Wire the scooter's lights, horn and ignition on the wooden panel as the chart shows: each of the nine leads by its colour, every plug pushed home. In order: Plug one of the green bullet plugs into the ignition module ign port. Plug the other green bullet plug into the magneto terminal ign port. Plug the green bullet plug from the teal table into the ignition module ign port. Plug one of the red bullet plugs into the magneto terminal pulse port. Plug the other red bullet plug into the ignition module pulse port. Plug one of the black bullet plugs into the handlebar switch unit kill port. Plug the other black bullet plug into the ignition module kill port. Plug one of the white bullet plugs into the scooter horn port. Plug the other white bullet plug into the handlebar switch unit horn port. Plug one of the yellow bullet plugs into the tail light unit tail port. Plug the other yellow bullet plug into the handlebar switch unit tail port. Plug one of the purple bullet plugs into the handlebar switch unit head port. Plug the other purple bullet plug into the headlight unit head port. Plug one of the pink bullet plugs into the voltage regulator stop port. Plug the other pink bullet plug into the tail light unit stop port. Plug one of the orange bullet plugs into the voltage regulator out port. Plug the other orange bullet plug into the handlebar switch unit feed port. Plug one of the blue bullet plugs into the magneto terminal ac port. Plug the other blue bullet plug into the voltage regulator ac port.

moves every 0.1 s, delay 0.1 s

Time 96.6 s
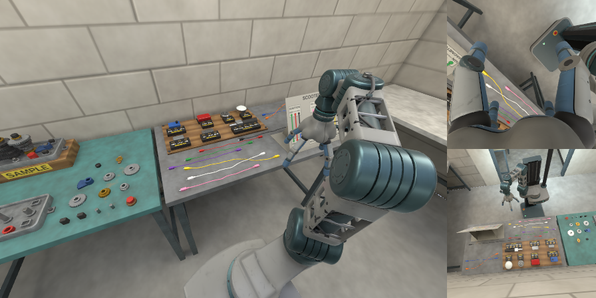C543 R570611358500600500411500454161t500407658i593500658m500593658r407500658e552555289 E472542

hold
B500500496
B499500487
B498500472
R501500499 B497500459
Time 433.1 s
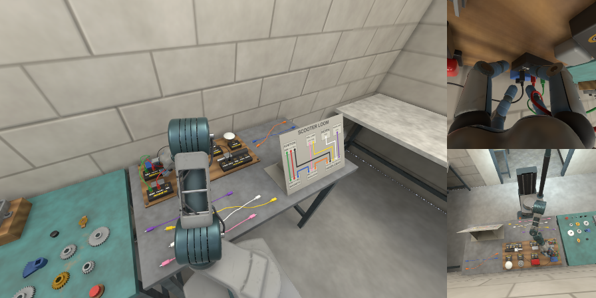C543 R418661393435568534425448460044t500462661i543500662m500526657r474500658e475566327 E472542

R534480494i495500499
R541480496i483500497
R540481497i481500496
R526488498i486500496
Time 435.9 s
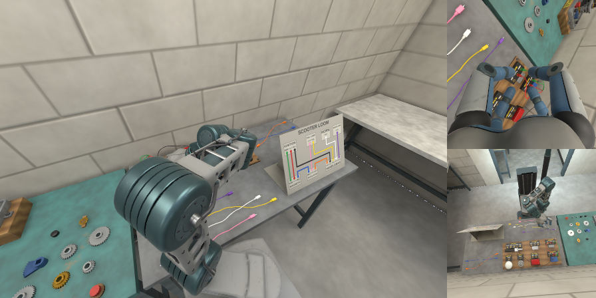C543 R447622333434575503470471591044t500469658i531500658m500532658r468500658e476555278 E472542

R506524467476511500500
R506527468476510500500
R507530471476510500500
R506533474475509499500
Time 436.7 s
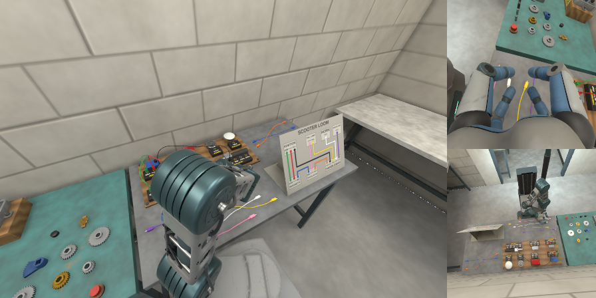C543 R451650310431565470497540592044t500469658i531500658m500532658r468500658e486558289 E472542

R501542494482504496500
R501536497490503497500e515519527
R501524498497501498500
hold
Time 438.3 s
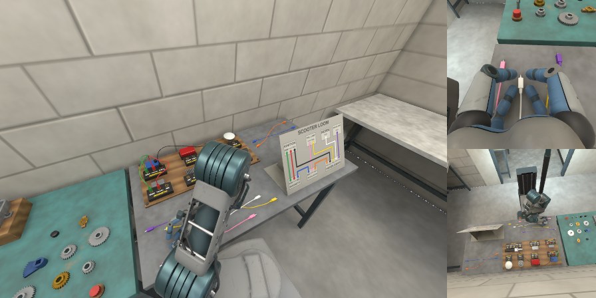C543 R448674306431562462503555583031t500475657i525500657m500525657r476500657e494570306 E472542

hold
Rt500505500i495500500m500497501r504500501
hold
Rt500505500i495500500m500496501r504500501
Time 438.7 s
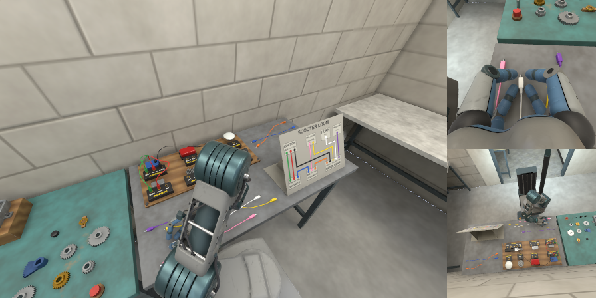C543 R448674306431562462504555583024t500478658i522500658m500522657r479500658e494570306 E472542

Rt500505500i495500500m500495500r505500500
R500500500t500505500i495500500m500501500r500500499
Rt500502499i497500499m500496498r505500498
Ri497500498m500495497r506500497
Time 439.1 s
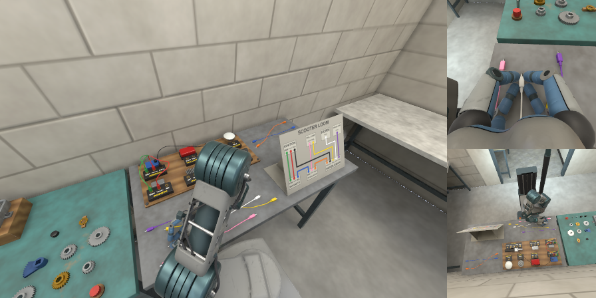C543 R448674306431562462504555583018t500484657i517500657m500521658r480500658e494570306 E472542

hold
Rt500500499
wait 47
R500501500
hold
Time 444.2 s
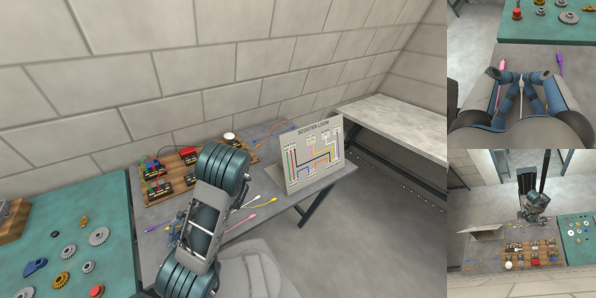C543 R448674306431562462504555583017t500483656i515500656m500520657r481500657e494570306 E472542

hold
R500501500
R500502500
R500502500
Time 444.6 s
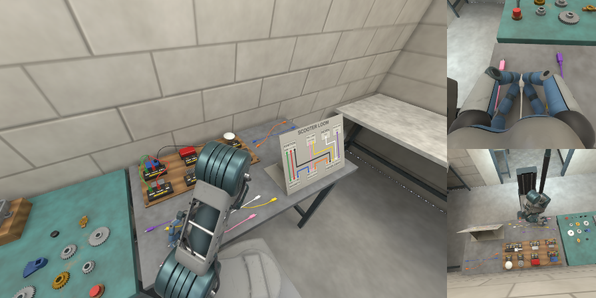C543 R448674306431562462504555583017t500483656i515500656m500519657r482500657e494570306 E472542

hold
R500500500
R500496500
R502488501
R503481502
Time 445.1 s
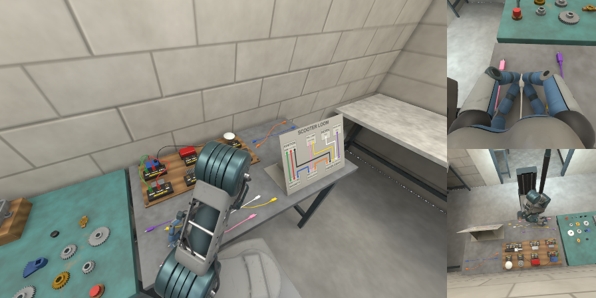C543 R448673306431562462504555583017t500483656i515500656m500520657r482500657e494568305 E472542

R504477502
R504478502
R503487501
hold
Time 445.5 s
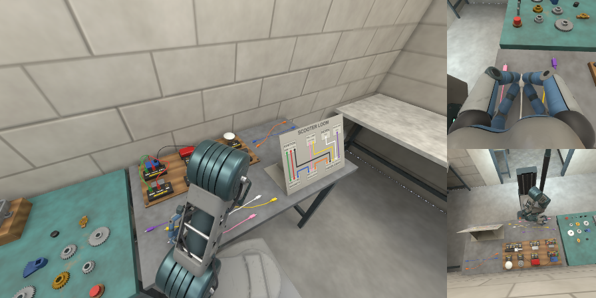C543 R450664307431562462504555583017t500483656i515500656m500520657r482500657e491564300 E472542

hold
hold
hold
hold
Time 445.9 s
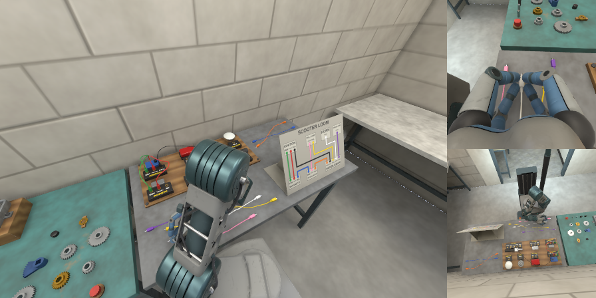C543 R450664307431562462504555583017t500483656i515500656m500520657r482500657e492564300 E472542

hold
hold
hold
hold
R500499500
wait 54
R501498501
R505488505504498499500
